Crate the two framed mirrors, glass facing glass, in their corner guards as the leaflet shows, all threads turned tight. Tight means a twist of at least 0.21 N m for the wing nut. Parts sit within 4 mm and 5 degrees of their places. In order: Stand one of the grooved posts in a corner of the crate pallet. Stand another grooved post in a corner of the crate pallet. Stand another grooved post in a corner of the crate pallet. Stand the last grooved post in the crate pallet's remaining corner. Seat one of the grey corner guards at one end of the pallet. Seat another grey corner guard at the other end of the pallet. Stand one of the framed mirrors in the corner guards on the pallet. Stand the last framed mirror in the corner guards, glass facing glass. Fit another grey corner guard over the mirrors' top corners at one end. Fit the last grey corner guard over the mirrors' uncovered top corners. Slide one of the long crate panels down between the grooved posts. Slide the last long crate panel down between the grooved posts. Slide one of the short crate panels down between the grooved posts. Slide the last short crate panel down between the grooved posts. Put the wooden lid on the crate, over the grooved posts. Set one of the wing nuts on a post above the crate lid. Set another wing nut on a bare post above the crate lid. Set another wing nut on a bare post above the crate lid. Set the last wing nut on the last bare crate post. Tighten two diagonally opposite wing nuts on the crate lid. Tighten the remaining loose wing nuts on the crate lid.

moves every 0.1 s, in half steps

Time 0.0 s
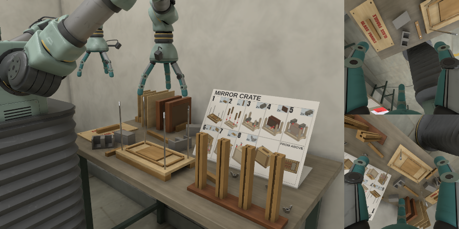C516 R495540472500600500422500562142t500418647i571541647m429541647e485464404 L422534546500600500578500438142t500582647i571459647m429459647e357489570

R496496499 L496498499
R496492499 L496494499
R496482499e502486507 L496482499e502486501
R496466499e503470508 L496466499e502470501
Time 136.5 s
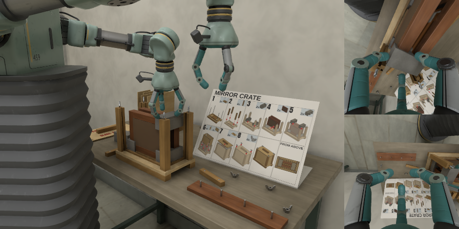C516 R530528424500600500470500595041t500472646i525514646m475514647e477474376 L495559480500599515472486595063t500540646i533481646m466481646e478505538

L497410503479500499500i502499501
L497414503477500500500m499499501
L497432501481500499500m499499501
L497452501487500501500
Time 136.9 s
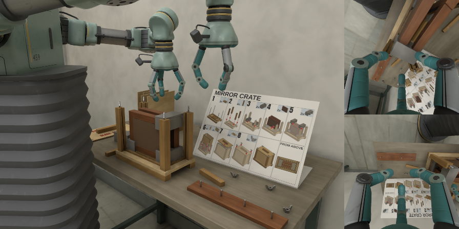C516 R530528424500600500470500595041t500472646i525514646m475514647e477474376 L495545480501600503472498596065t500540646i535480647m464480647e477500544

L498474499
L498488499496500500500
hold
Lt500501500
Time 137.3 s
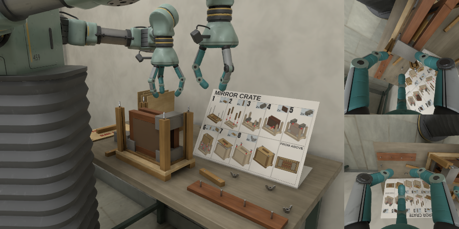C516 R530528424500600500470500595041t500472646i525514646m475514647e477474376 L495543480500600500472500596065t500540646i535480647m464480647e476499546

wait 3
L497498501
L497500501
hold
hold
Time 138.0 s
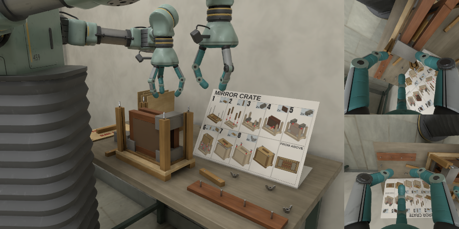C516 R530528424500600500470500595041t500472646i525514646m475514647e477474376 L495544480500600500472500596066t500541646i535480647m464480647e476499546

hold
B499501500
B493506500
B482515500
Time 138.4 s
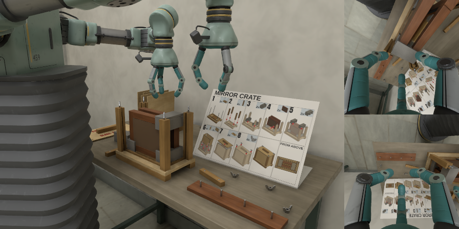C516 R529529424500600501470499595041t500472646i525514646m475514647e476474377 L494544481500600500472500596066t500541646i535480647m464480647e475499547

B470524500
B461531501
B458534501
B461532501
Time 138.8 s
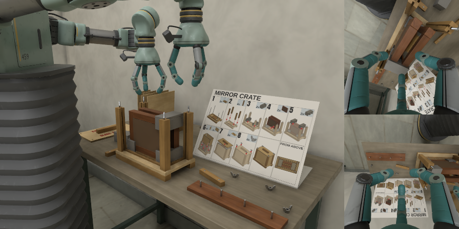C516 R511527440501600500469500595041t500472646i525514646m475514647e462473389 L477543496501600500471501596066t500541646i535480647m464480647e460499560

B469525500
B481514500
hold
hold
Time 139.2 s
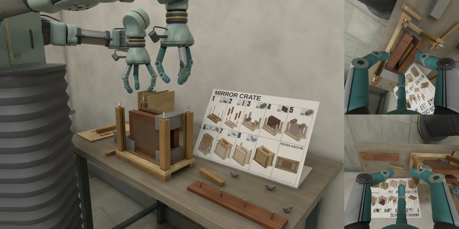C516 R505528445500600500469500595041t500472646i525514646m475514647e453474397 L471544501500600500471501596066t500541646i535480647m464480647e452500566

hold
hold
hold
hold
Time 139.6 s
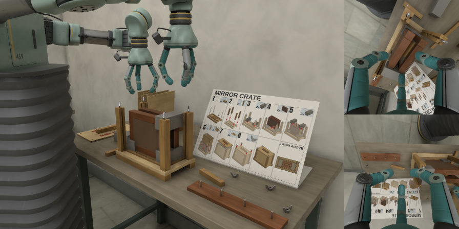C516 R506528444500600500469500595041t500472646i525514646m475514647e454474396 L472544500500600500471500596066t500541646i535480647m464480647e452499567

hold
hold
hold
hold
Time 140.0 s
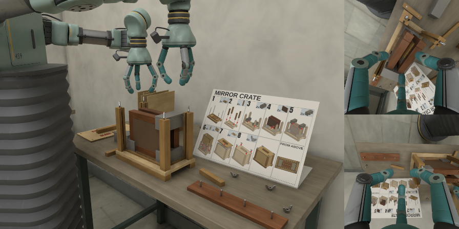C516 R506528445500600500469500595041t500472646i525514646m475514647e454474397 L472544501500600500471500596066t500541646i535480647m464480647e452499567

hold
hold
L484496526500504500500t500502500i502499500m498499500
L471496553500506500500
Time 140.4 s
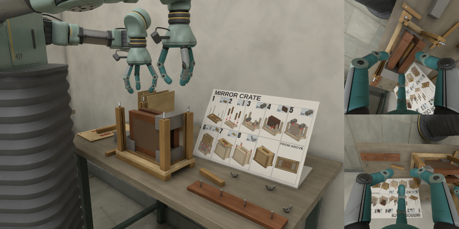C516 R506528444500600500469500595041t500472646i525514646m475514647e454474396 L471544503500600500473500596067t500542646i536480647m464480647e452499567

L457498591500512500500
L446500614500516500500i501499500
L437502632500518500500
L433506637500520500500
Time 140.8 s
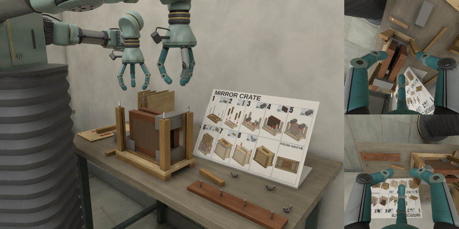C516 R506528444500600500469500595041t500472646i525514646m475514647e454474396 L462544523500600500482501598070t500543646i537479647m463479647e440499585

R496498499 L435530632500520500500
L440562618502522501500
L453600591502522501500
L467626564502522501500
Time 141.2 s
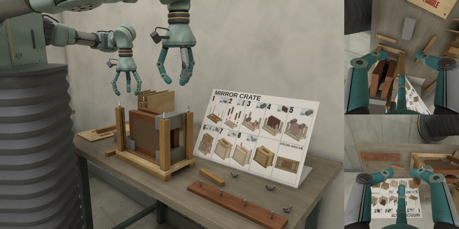C516 R506528445500600500469500595041t500472646i525514646m475514647e454474397 L452557543501600500495500600070t500543646i537479647m463479647e419501603

L477642543500520500500
L483646532502520501500
L485638529500518500500
L484624524501516498500
